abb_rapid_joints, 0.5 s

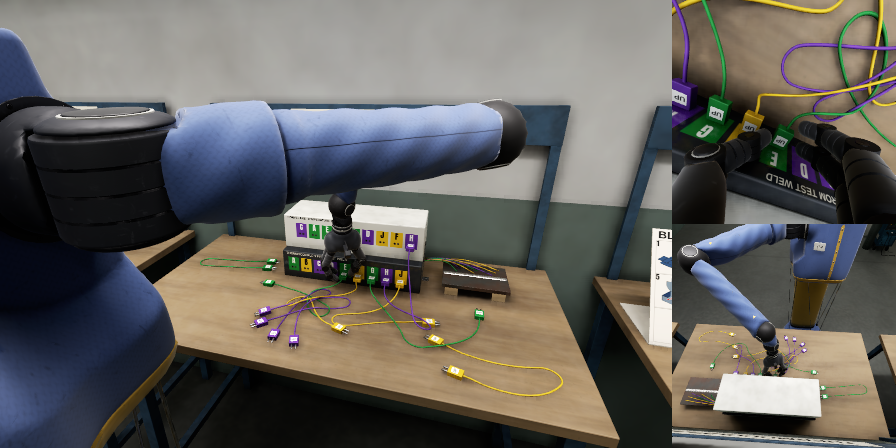R joints 91 47 -111 105 -58 -15 31, 794 -271 64, 25 7 -97, -40 92 -4, 32, tips 0 -28 177, 15 28 179, -15 27 178. Torso joints 814. Base. Camera -222 -562 667, 88 27 -38, 29 -96 -2
MoveAbsJ [91.1,47.2,-111.3,104.8,-58.5,-14.6,30.8], vmax, fine, tool0;
g_MoveTo 32.4;
Set_thumb [0.0,-27.7,176.5];
Set_index [15.2,27.8,178.5];
Set_middle [-15.2,26.6,178.4];
Set_torso [814.4];
Set_base [0.0,0.0,0.0];

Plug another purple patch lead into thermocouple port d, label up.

MoveAbsJ [95.7,47.1,-114.4,113.0,-59.9,-5.7,-0.6], vmax, fine, tool0;
g_MoveTo 34.3;
Set_thumb [0.0,-29.5,177.0];
Set_index [15.2,26.7,178.7];
Set_middle [-15.2,27.4,178.6];
Set_torso [817.1];
Set_base [-0.1,0.0,0.0];
